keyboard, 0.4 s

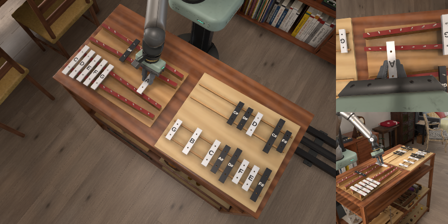R -108 988 491, -19 94 -28, -83 0 56, 22. Base. Camera 1942, -2 94 33, 100 2 0

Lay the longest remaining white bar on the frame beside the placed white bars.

> a93 w10 x9
